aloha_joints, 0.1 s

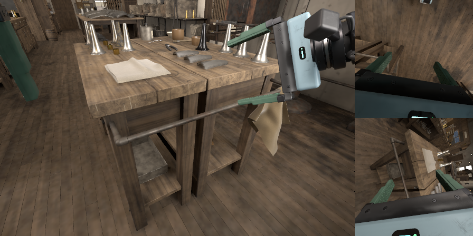R joints 107 91 -30 133 -89 57 -49, 501 -321 968, 81 37 -46, 50 -4 86, 110. L joints 161 18 -76 82 -62 115 -107, 493 75 1008, 0 0 -100, 0 100 0, 110. Torso joints 170. Camera 268 -43 1080, 73 -41 -55, -49 -87 0
[2.814, 0.317, -1.328, 1.424, -1.090, 2.008, -1.862, 1.00, 1.863, 1.585, -0.527, 2.328, -1.561, 0.992, -0.864, 1.00, 0.170]

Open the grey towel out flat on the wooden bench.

[2.816, 0.318, -1.333, 1.424, -1.088, 2.006, -1.865, 1.00, 2.099, 1.463, -0.764, 2.287, -1.639, 0.964, -0.661, 1.00, 0.170]
